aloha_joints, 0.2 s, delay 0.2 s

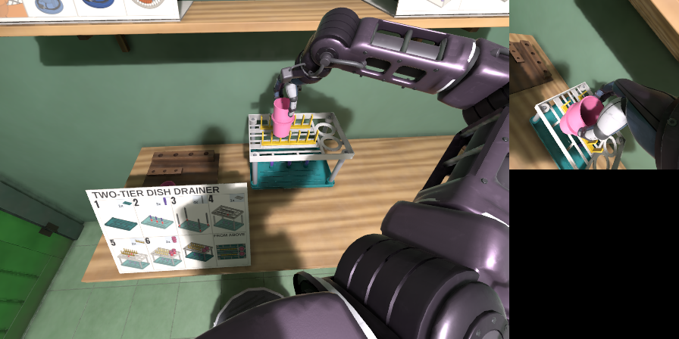R joints 133 72 -120 116 -101 69 -132, 479 -296 396, 1 0 -100, 100 -6 1, 50, tips 13 8 105, 19 71 106, 5 71 105, -9 35 47, -18 35 43. Torso joints 822. Base. Camera 119 -36 677, 56 -27 -78, -43 -90 0
[2.326, 1.261, -2.098, 2.021, -1.767, 1.198, -2.296, 0.63, 0.013, 0.008, 0.105, 0.019, 0.071, 0.106, 0.005, 0.071, 0.105, -0.009, 0.035, 0.047, -0.018, 0.035, 0.043, 0.822, 0.000, 0.000, 0.000]

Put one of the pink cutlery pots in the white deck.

[2.370, 1.487, -2.049, 1.924, -1.798, 1.336, -2.473, 0.44, 0.014, 0.022, 0.103, 0.019, 0.065, 0.106, 0.005, 0.063, 0.104, -0.009, 0.035, 0.047, -0.018, 0.034, 0.043, 0.822, 0.000, 0.000, 0.000]
